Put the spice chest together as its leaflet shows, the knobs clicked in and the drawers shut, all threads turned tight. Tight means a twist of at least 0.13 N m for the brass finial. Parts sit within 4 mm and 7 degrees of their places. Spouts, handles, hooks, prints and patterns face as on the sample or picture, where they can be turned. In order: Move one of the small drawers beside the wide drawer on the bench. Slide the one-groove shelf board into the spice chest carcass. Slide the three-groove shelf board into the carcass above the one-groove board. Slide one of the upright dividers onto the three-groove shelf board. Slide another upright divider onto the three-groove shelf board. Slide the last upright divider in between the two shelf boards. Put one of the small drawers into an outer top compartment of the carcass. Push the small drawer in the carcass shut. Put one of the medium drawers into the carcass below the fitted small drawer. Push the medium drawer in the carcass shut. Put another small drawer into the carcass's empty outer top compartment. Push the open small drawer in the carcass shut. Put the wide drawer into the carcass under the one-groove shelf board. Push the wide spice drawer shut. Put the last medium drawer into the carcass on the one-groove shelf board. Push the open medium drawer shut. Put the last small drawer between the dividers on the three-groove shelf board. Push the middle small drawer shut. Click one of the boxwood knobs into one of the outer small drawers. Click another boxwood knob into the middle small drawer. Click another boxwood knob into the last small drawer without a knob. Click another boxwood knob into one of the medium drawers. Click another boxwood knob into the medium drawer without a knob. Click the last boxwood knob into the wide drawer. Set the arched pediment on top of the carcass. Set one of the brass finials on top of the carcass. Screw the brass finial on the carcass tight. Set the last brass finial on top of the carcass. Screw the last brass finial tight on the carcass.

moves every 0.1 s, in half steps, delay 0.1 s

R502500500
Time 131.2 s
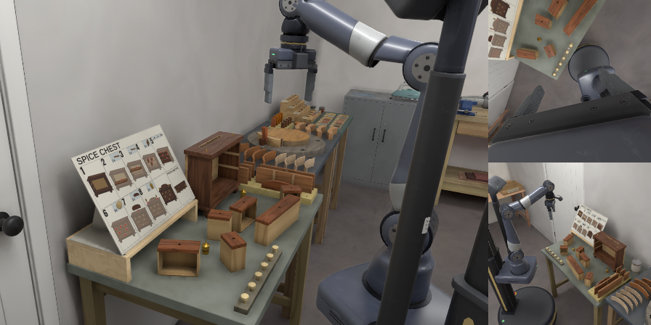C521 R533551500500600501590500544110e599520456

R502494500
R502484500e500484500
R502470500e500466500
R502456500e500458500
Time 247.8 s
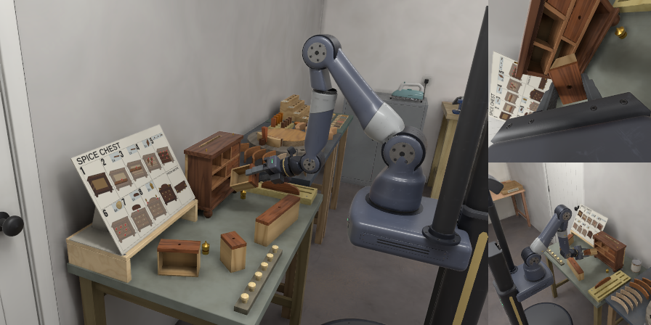C521 R513631566417540538555570546046e560522545

R488478492464514553500
R488476492464510553500
R488476492464506553500
R482480497466504549500
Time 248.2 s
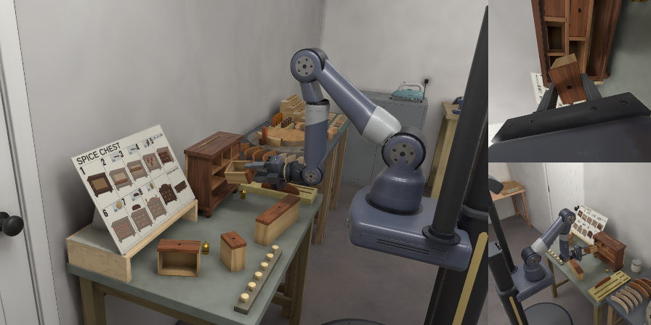C521 R510626564409516539525595518046e552532547

R476484501471502541500
R474488505483500527500
R476494507492498510500
R484496507
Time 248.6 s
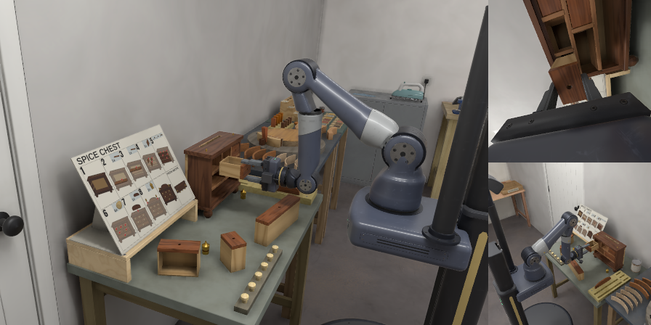C521 R505623565407500538500600501046e547540548

R492498504500500500500
hold
R498498502
hold
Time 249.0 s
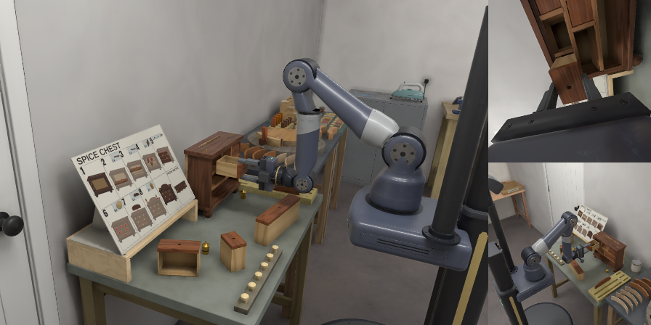C521 R503623565407500537500600500046e548540548

hold
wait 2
R496498502500500502500
R488498504502502502500
R486498506
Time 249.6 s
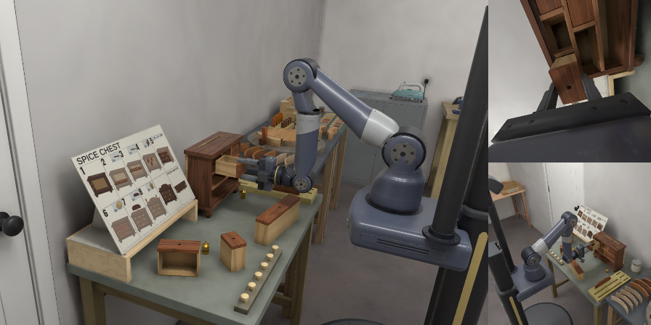C521 R502623566407499538499600500046e548540548

R488498504
R490498504
R492498504
R494498504
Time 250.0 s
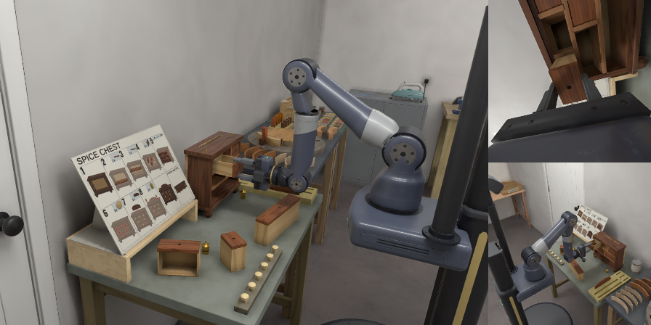C521 R499623567408499538499600501046e547540547

hold
R502498500
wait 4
R502498502
hold
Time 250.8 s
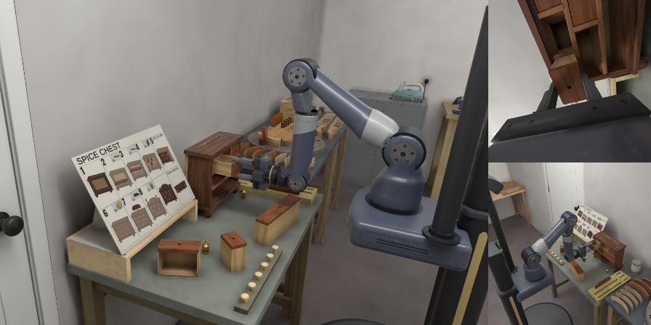C521 R498623567408499538499600501046e547540547

hold
R486498506
R471498515
R459498519
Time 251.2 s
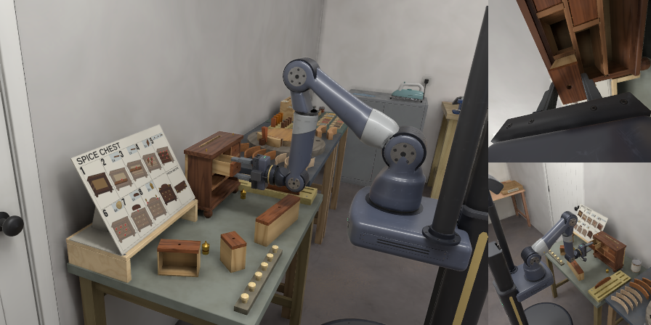C521 R496623568408499538499600501046e547539547

R457498520
R467498515
R478498511500500500510
hold
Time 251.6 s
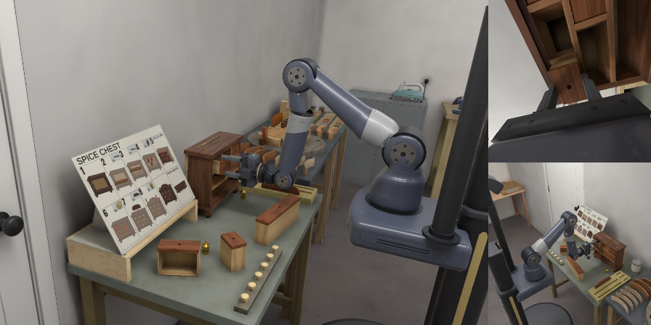C521 R488623572407499538499600501046e547539547

R500498502
hold
R504500498
R514500494
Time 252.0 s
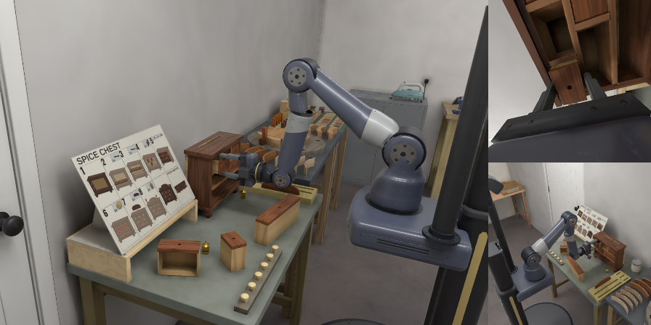C521 R487623572407499538499600501056e547539547

R524498491
R528498489
R528498489
R518500493
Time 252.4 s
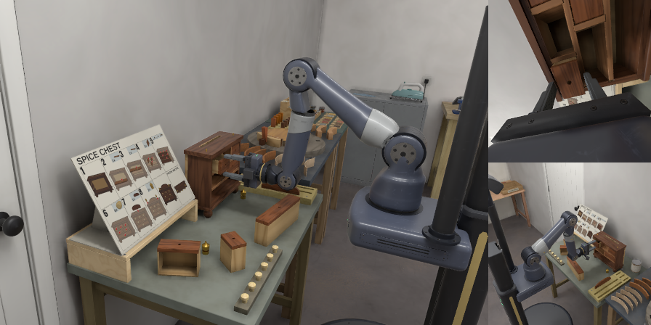C521 R491623570407499538499600501056e548539547

hold
hold
R502498500500500500467
hold
hold
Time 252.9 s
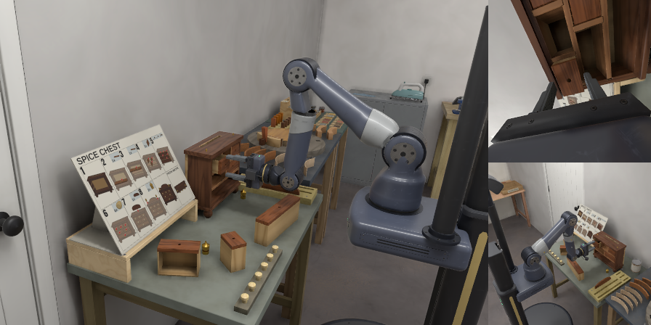C521 R493623570407499538499600501056e548539547

hold
hold
hold
R500498500
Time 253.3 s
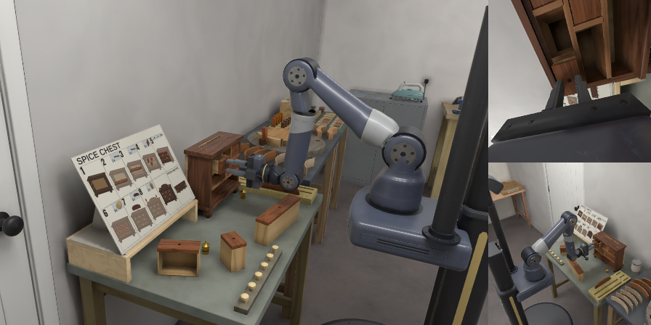C521 R493623570407499538499600501023e548539547

R488498506
R474498511
R468498513
R470500513
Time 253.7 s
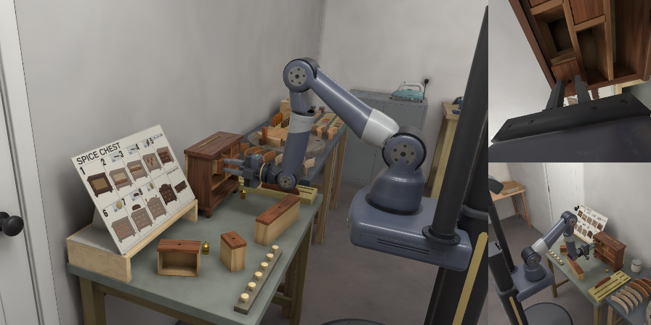C521 R490623571407499538499600501023e547539547

R478498511
R486498506
R492498504
R494498502
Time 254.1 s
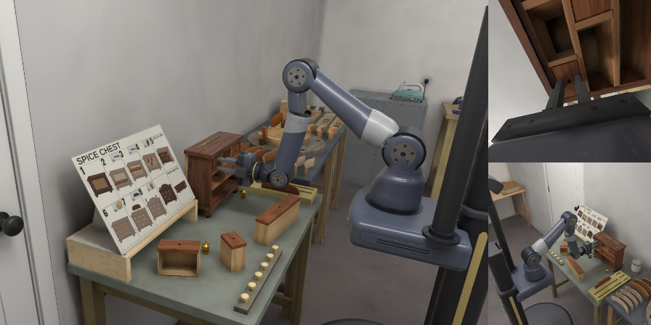C521 R485623573407499538499600501023e547540547

hold
hold
R518500493498500500500
R541502483496500494505
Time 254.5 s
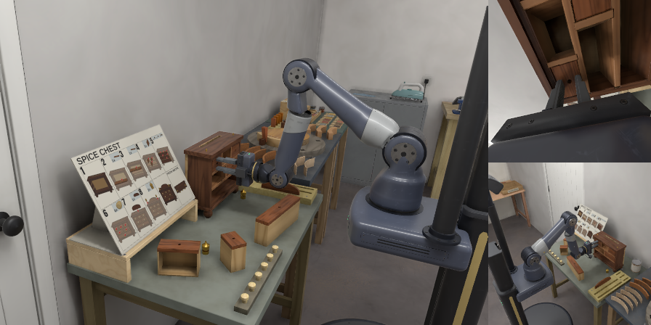C521 R484623573407499538499600501023e547540547

R557508476485502475500
R563516472474502455512
R569520468468504445500
R573524467464506443506
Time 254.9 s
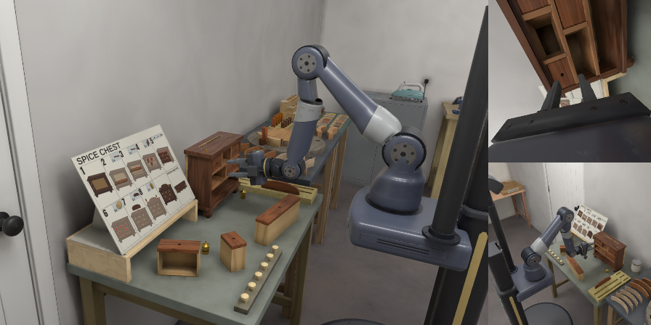C521 R496626568411526537523597487035e553529544

R573522465464506445500
R575520465466506445507
R575520463470506445500
R577520463472504443506
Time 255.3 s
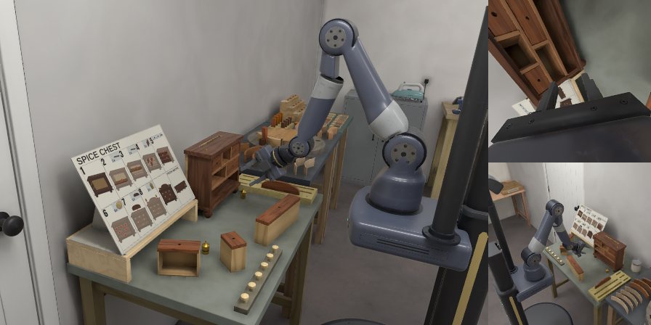C521 R512631561432568529557573463048e569511536

R573518465474502445500
R571514467474502445505
R569512468476502445500
R567512470476502447504
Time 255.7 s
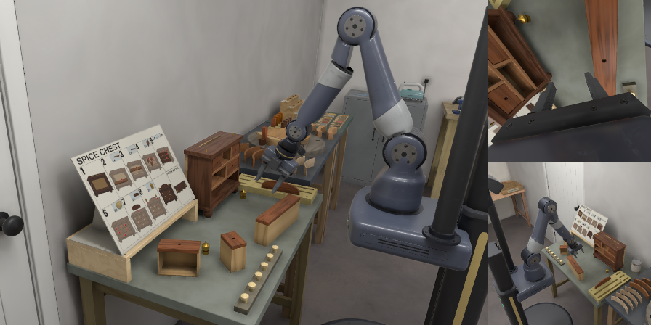C521 R526634554462591516578541452059e579503531

R557520474478504453500
R543528480483504465500
R526528489489504478500
R510524496496502492500
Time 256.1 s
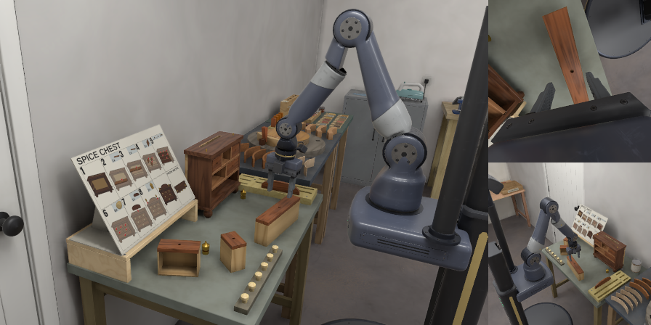C521 R539639548497600501584503446063e577505532

R504518498
R500508500
R500504502
R500502502
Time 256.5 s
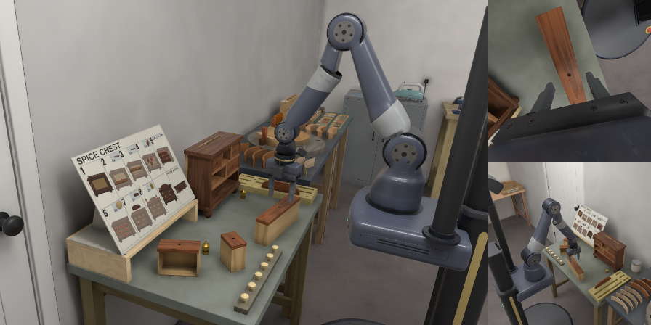C521 R539642548499600500584501446063e573507533

hold
R502500500
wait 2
R500518500
R500538500500498498497
R500548500
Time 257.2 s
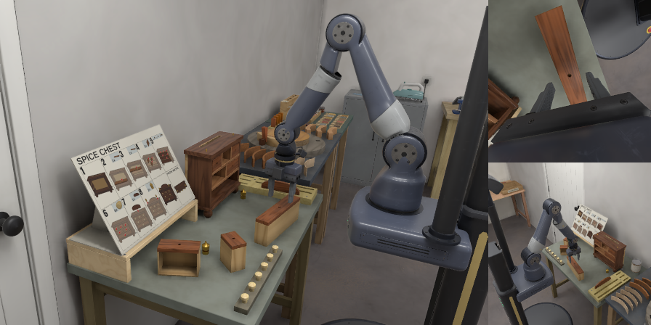C521 R539643548499600501584501446063e572508534

R500544500
R502534500
R502524500
R502512500
